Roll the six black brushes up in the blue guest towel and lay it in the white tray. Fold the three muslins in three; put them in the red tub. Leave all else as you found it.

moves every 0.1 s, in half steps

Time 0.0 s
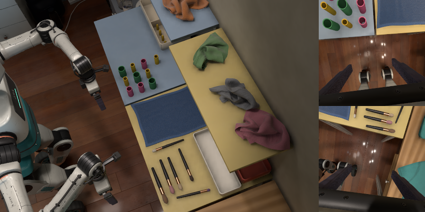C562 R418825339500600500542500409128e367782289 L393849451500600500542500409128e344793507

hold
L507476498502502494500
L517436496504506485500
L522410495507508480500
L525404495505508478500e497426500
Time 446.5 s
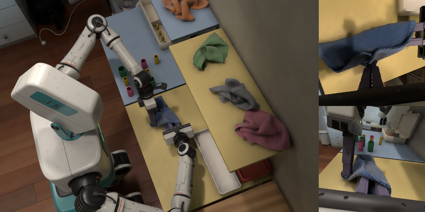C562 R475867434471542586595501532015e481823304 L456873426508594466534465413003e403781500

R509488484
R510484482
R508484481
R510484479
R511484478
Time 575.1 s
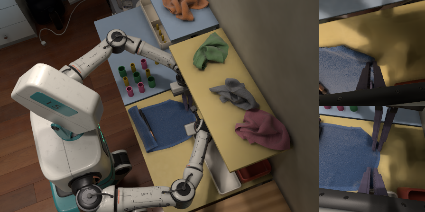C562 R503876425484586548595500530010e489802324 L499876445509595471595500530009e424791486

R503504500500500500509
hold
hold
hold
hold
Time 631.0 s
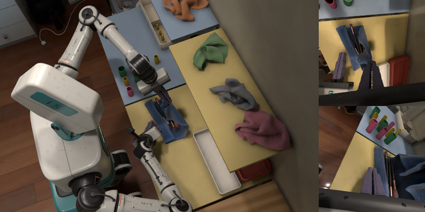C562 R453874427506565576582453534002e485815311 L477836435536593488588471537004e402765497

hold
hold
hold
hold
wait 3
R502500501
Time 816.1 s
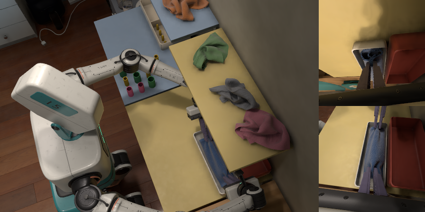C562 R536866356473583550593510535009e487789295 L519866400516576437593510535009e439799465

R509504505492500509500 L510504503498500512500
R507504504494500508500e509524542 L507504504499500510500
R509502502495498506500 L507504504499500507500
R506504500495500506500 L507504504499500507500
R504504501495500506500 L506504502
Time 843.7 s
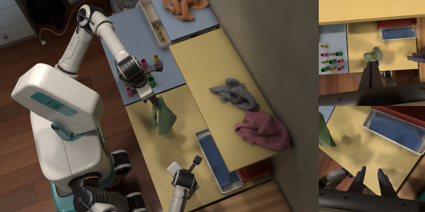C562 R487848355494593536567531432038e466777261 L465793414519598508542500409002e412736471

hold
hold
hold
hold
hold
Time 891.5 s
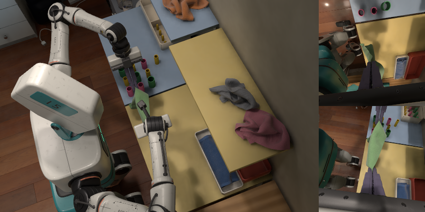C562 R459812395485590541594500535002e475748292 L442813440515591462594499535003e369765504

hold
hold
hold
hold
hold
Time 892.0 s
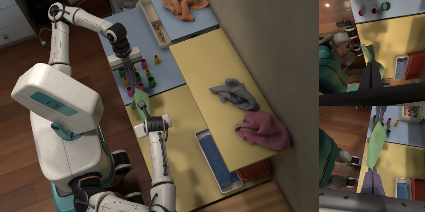C562 R459813395484590541593500536002e476748292 L442813440515591462594500535003e369764504

hold
hold
L500500500500498500500
hold
hold
hold
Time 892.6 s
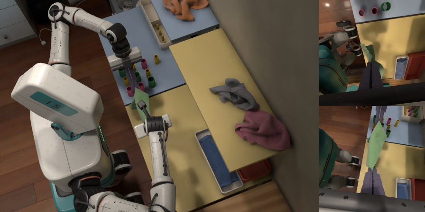C562 R459813395484590541593500536002e476748292 L442813440515591462593500536003e369765504

hold
R497508503 L495506503
R493516505 L488514505500498500500
R492520506 L485520505
R494522508 L486520507500496500500
R494524510 L488522508500496500500
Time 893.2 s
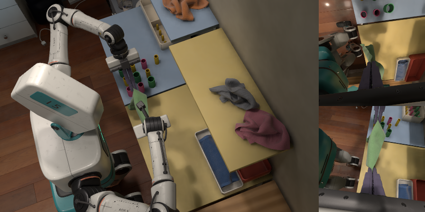C562 R458816396484590541593500536002e477749294 L440817441516591463593499538003e366768505

R494526510 L487524510500496500500
R494526510e501496517 L488526511500496500500
R495526509 L489526509499496502500
R496528507 L492526506500496500500
R498528506500502500500 L496528505500496500500
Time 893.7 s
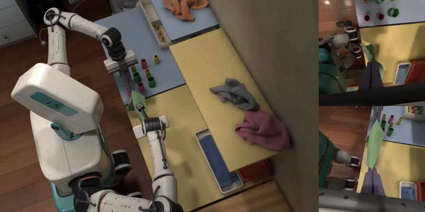C562 R456824399484590541593500536002e478749298 L437824443517591463591500541003e361774505

R502530504501502498500 L499528504501496498500
R506530505501500496500 L505528504501496498500
R512530508501500493500 L509528505502496494500
R521530510503500490500 L515530507502496491500
R528528513506500487500 L519530511503494490500
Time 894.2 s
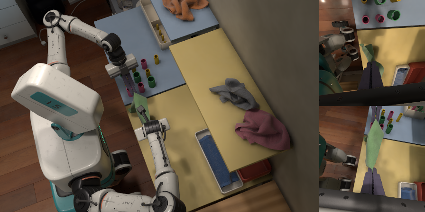C562 R459832401489590543593495535002e480750301 L438832445522591465589496544003e359777506

R534530516506500484500e500492516 L525530511505494488500
R540530518507502482500e497488521 L528530513504496485500
R544528522508502481500 L531530516506496484500
R547530522507500480500 L534530516506496484500
R547530522507500482500 L534530516506496487500
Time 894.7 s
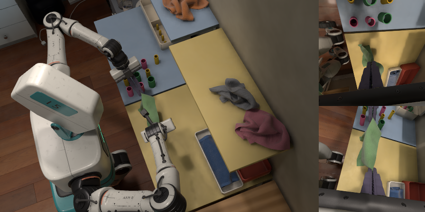C562 R470840406503588548591477534002e480750307 L446840448535589470586482548003e357780506

R547530522506500487500 L534530516503496490500
R546530520503500490500 L534528516504496493500
R541532519501500493500e511518525 L531528516502496494500
R537532518e509516523 L530528515500496497500
R535532517501502498500e510520519 L530528515500496500500
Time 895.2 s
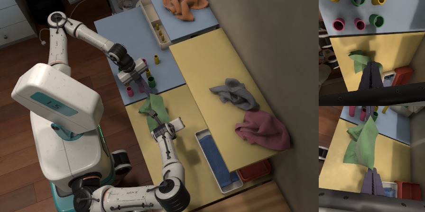C562 R481849412510586550589470534002e483754313 L455849453541587473583476550003e362780506

R535532517 L528526513500496500500
R534530516500500500500 L527524512500496500500
R532530514500500503500 L527524512500496500500
R534530516499500504500 L528524513
R534528516499500504500 L527522512500498500500
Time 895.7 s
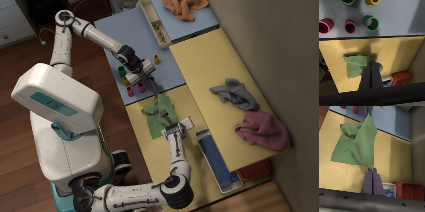C562 R491858416508586550590472534002e486762317 L463856456542587475582476552003e370779507

R530526515499500504500 L524520512499496502500
R527526515499500504500 L524520512
R527526515498500506500 L525518511499498502500
R528526513498500506500 L524518512499498502500
R527524512498502506500 L522516511499498502500
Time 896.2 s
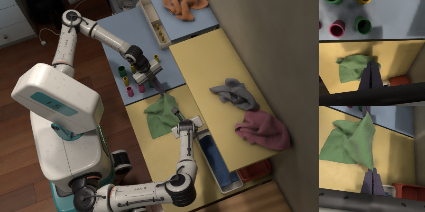C562 R498865420503587548591477535002e489772321 L469861459541588474581479555003e377779507

R522522511498502506500 L521514510499498502500e524494497
R521518510498500506500 L519512508499498502500
R521518510498500506500 L518512507497498503500
R521518510498500506500 L515512507
R516516509498500506500e500520516 L515510507499500502500
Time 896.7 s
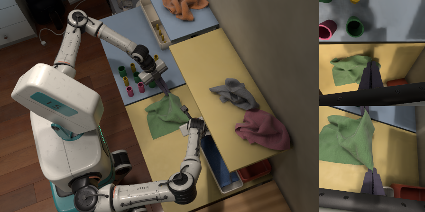C562 R504871423498589546592484535002e490781325 L474865462539588473581481556003e383779506

R507510504499500504500e500508513 L507508504499500502500
R503504503e500506506 L502506501499498502500
R502504501500502503500e500506503 L496508499499498504500
R501506498498502506500 L496512499498500506500
R500508500498500506500 L494518498496500505500
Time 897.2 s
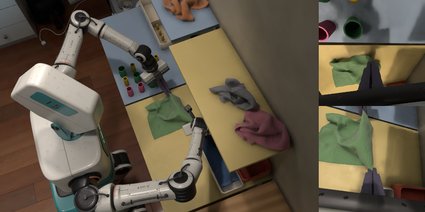C562 R505873424495589545593488534002e490784327 L475867462536589472581485557003e385779505

R499508502498500506500 L493518496496500505500
R500508500496500507500 L490520494496500505500
R500508500498500509500 L487522494496500505500
R500506500498500509500 L485520493498500506500
R500506500496500507500 L485518493499500504500
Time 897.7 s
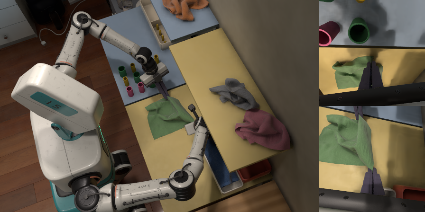C562 R505875424488590543594495535002e490788329 L472873460532589469581491557003e386782505

R501504498498500506500 L487516491497500503500
R500504500499500504500 L485514493
L490508494
R500502500499500502500 L495506496
L497504497
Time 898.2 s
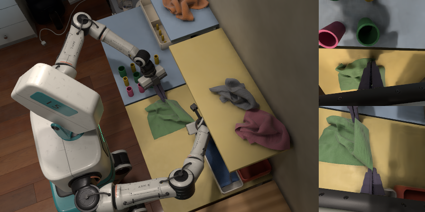C562 R505876424485590542594499535002e489789330 L469876459531590468582492557003e385783506

R500500500499500502500
hold
hold
L499500502499500502512
L500498503499500502523
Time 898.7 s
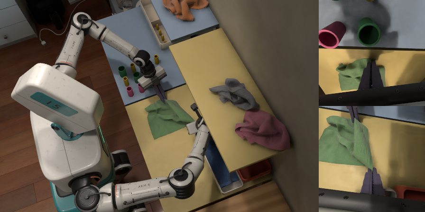C562 R505876424485590541594500535002e489789330 L469876458531590468582493557003e385783506

L500496503
L500496500500500500524
L499494502500502500500
L499490504503502500503
L499482510503504500500
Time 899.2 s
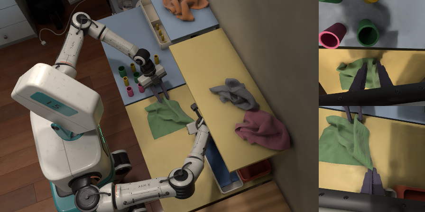C562 R505876424485590541594500535002e489789330 L469874459530590468582493557030e385782506

L498476514503506503504
L500472516503506503500
L503468515503508503503
L510466513504510501500
L516468509504512501500
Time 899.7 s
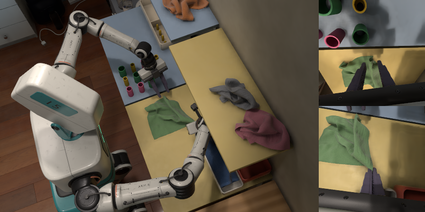C562 R505876424485590541594500535002e489789330 L469866463527591469586492550037e384780506

L522470508504512498500
L526472509505512497503e518482494
L525476508507512495500
L525482505505510494500
L519488506504506495500
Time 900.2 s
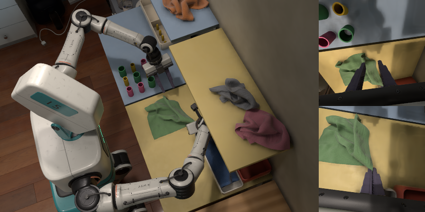C562 R505876424485590541594500535002e489789330 L476859465526592470591487540040e388777504

L512494505501504498500
L506496500
L501500498
L500500500
hold
hold
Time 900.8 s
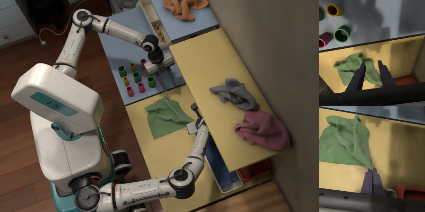C562 R505876424485590541594500535002e489789330 L477858466526592470591486538040e389777504

L499504502498500499500
L499506502494500498500
L496512502488500498500
L492516504484500497503
L490520505481500494500
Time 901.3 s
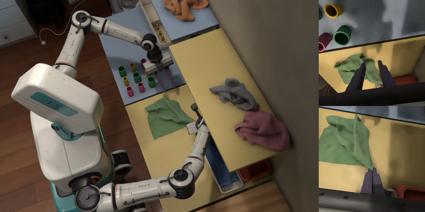C562 R505876424485590541594500535002e489790330 L476861466528588462591488539040e387780505

L490522505478500495500
L489524504477500496500
L489524507478500495500
L490522505481500494500
L493520505483500496500
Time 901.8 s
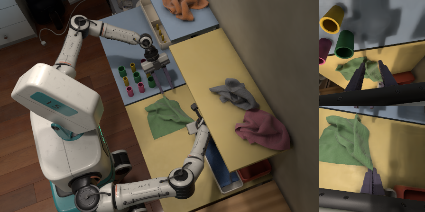C562 R505876424485590541594500535002e489789330 L473868467532577445591492541043e382788506

L496514502487500497500
L496508502493500499500
hold
hold
hold
R500496500500500500522
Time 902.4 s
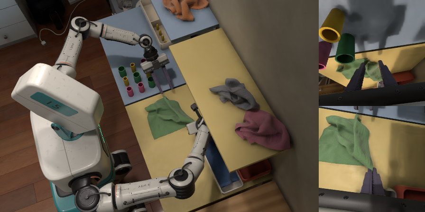C562 R505876424485590541594500535002e489789330 L473869468533574442591493542043e381790506

R501492498
R503492497503500497500
R501492496506500492524
R501486493511500483500
R503476490515500476500 L500500500
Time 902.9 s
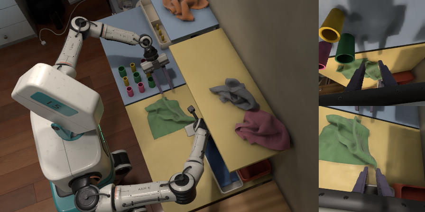C562 R506872422493588547593489535026e490786325 L473869468533574442591493542043e381790506

R502470488516498475500e501450456
R496470489517498477503e498452462
R489474488510498485500 L497500500
R480478486 L494498498
R470482483499500502500 L490496497
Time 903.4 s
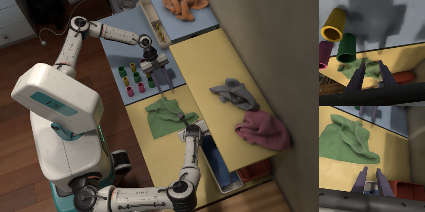C562 R503865419505583555590473534029e490775316 L472869467533574442591493542043e381790506

R457482479496502505500 L487494497
R445484472494502508500e492464491 L480492496499500502500
R437486470491500508503 L477490493499500502497
R434490470491500508500 L472490492499500502500
R434494470492500509504 L469490490497500503500
